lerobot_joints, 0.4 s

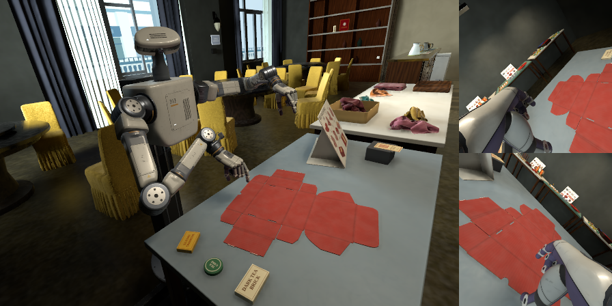R joints 36 25 -70 132 3 -103 70, 405 -27 96, 10 1 -99, 99 8 10, 49, tips 15 4 123, 15 93 125, 6 43 75, -10 40 66, -22 39 60. L joints 72 75 -57 120 80 -53 15, 536 257 324, 26 -14 -95, -81 50 -30, 52, tips 15 0 125, 15 -91 126, 6 -44 74, -10 -40 66, -21 -39 60. Torso joints 693. Base. Camera 830 -783 597, -47 79 -40, 87 48 -8
{"right_j1.pos": 36.4, "right_j2.pos": 25.0, "right_j3.pos": -70.3, "right_j4.pos": 132.0, "right_j5.pos": 3.2, "right_j6.pos": -103.1, "right_j7.pos": 69.5, "right_grip.pos": 51, "right_thumb_x.pos": 15.4, "right_thumb_y.pos": 4.3, "right_thumb_z.pos": 123.2, "right_index_x.pos": 15.1, "right_index_y.pos": 92.9, "right_index_z.pos": 125.5, "right_middle_x.pos": 6.5, "right_middle_y.pos": 43.3, "right_middle_z.pos": 74.7, "right_ring_x.pos": -10.1, "right_ring_y.pos": 40.1, "right_ring_z.pos": 65.8, "right_little_x.pos": -21.5, "right_little_y.pos": 38.9, "right_little_z.pos": 59.9, "left_j1.pos": 71.8, "left_j2.pos": 74.8, "left_j3.pos": -57.0, "left_j4.pos": 119.6, "left_j5.pos": 80.3, "left_j6.pos": -53.0, "left_j7.pos": 14.5, "left_grip.pos": 54, "left_thumb_x.pos": 15.5, "left_thumb_y.pos": -0.3, "left_thumb_z.pos": 124.5, "left_index_x.pos": 15.1, "left_index_y.pos": -91.4, "left_index_z.pos": 126.1, "left_middle_x.pos": 6.1, "left_middle_y.pos": -43.5, "left_middle_z.pos": 74.0, "left_ring_x.pos": -10.2, "left_ring_y.pos": -40.5, "left_ring_z.pos": 66.1, "left_little_x.pos": -21.4, "left_little_y.pos": -38.8, "left_little_z.pos": 59.8, "t1.pos": 693.5, "forward.pos": 0.0, "left.pos": 0.0, "turn_left.pos": 0.0}

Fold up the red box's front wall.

{"right_j1.pos": 33.0, "right_j2.pos": 27.3, "right_j3.pos": -74.2, "right_j4.pos": 126.9, "right_j5.pos": -1.5, "right_j6.pos": -94.7, "right_j7.pos": 72.3, "right_grip.pos": 32, "right_thumb_x.pos": 15.8, "right_thumb_y.pos": 15.8, "right_thumb_z.pos": 107.9, "right_index_x.pos": 16.1, "right_index_y.pos": 77.2, "right_index_z.pos": 107.9, "right_middle_x.pos": 6.5, "right_middle_y.pos": 43.2, "right_middle_z.pos": 74.6, "right_ring_x.pos": -10.2, "right_ring_y.pos": 40.2, "right_ring_z.pos": 65.7, "right_little_x.pos": -21.3, "right_little_y.pos": 38.9, "right_little_z.pos": 59.6, "left_j1.pos": 68.9, "left_j2.pos": 61.9, "left_j3.pos": -61.9, "left_j4.pos": 113.0, "left_j5.pos": 80.4, "left_j6.pos": -53.7, "left_j7.pos": 2.4, "left_grip.pos": 22, "left_thumb_x.pos": 16.0, "left_thumb_y.pos": -15.6, "left_thumb_z.pos": 123.8, "left_index_x.pos": 16.1, "left_index_y.pos": -78.9, "left_index_z.pos": 124.9, "left_middle_x.pos": 6.1, "left_middle_y.pos": -43.5, "left_middle_z.pos": 72.9, "left_ring_x.pos": -10.2, "left_ring_y.pos": -40.3, "left_ring_z.pos": 63.8, "left_little_x.pos": -21.0, "left_little_y.pos": -39.3, "left_little_z.pos": 58.0, "t1.pos": 692.9, "forward.pos": 0.0, "left.pos": 0.1, "turn_left.pos": 0.0}
